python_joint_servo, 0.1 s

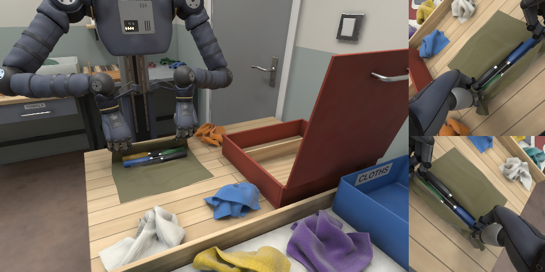R joints 26 43 -59 118 34 -81 52, 369 -137 870, -38 0 -92, 91 18 -38, 0, tips 17 44 125, 22 56 127, 7 51 127, -13 47 121, -28 49 109. L joints 17 23 -49 115 21 -94 46, 369 65 870, -38 1 -92, -91 17 38, 0, tips 21 -50 124, 27 -61 127, 5 -39 121, -13 -46 121, -27 -49 109. Torso joints 809. Base. Camera 1165 -195 1304, -81 37 -46, 41 91 1
right.servo_j([0.450, 0.743, -1.023, 2.067, 0.600, -1.416, 0.915])
right.gripper.move(0.000)
right.move_thumb(0.017, 0.044, 0.125)
right.move_index(0.022, 0.056, 0.127)
right.move_middle(0.007, 0.051, 0.127)
right.move_ring(-0.013, 0.047, 0.121)
right.move_little(-0.028, 0.049, 0.109)
left.servo_j([0.302, 0.407, -0.860, 2.001, 0.365, -1.637, 0.806])
left.gripper.move(0.000)
left.move_thumb(0.021, -0.050, 0.124)
left.move_index(0.027, -0.061, 0.127)
left.move_middle(0.005, -0.039, 0.121)
left.move_ring(-0.013, -0.046, 0.121)
left.move_little(-0.027, -0.049, 0.109)
torso.move(0.809)
base.move(0.000, 0.000, 0.000)

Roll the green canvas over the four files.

right.move_thumb(0.020, 0.084, 0.104)
right.move_index(0.019, 0.032, 0.116)
right.move_middle(0.005, 0.038, 0.119)
right.move_ring(-0.013, 0.048, 0.121)
right.move_little(-0.028, 0.050, 0.109)
left.move_thumb(0.020, -0.083, 0.105)
left.move_index(0.020, -0.037, 0.117)
left.move_middle(0.005, -0.037, 0.120)
